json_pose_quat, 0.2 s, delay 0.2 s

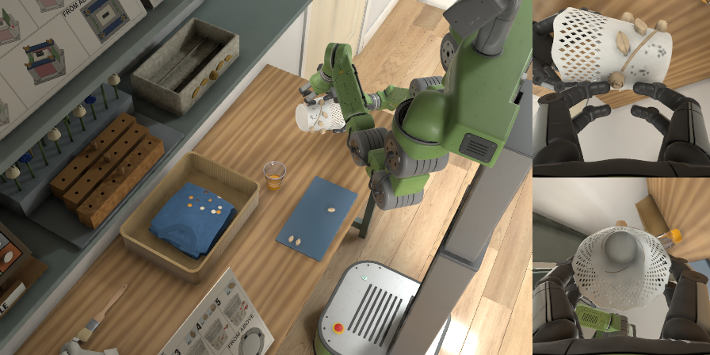R 437 -246 162, 57 81 14, -33 38 -86, 112, tips 18 -65 147, 18 64 147, -18 64 147, -18 -62 147. L 489 -211 232, 28 -20 -94, 57 82 -1, 28, tips 18 22 131, 18 -22 131, -18 -22 131, -18 22 131. Base. Camera -22 1138 1606, 28 -55 -78, -87 -49 3
{"right": {"position": [0.437, -0.246, 0.162], "rotation": [0.753, -0.556, 0.350, -0.037], "gripper": 0.112, "thumb": [0.018, -0.065, 0.147], "index": [0.018, 0.064, 0.147], "middle": [-0.018, 0.064, 0.147], "ring": [-0.018, -0.062, 0.147]}, "left": {"position": [0.489, -0.211, 0.232], "rotation": [0.164, 0.294, 0.940, -0.054], "gripper": 0.028, "thumb": [0.018, 0.022, 0.131], "index": [0.018, -0.022, 0.131], "middle": [-0.018, -0.022, 0.131], "ring": [-0.018, 0.022, 0.131]}, "base": [0.000, 0.000, 0.000]}

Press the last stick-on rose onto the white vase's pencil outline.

{"right": {"rotation": [0.754, -0.555, 0.349, -0.037], "gripper": 0.097, "thumb": [0.018, -0.038, 0.150], "index": [0.020, 0.021, 0.148], "middle": [-0.016, 0.021, 0.148], "ring": [-0.016, -0.026, 0.148]}, "left": {"position": [0.489, -0.212, 0.232], "ring": [-0.018, 0.022, 0.130]}}
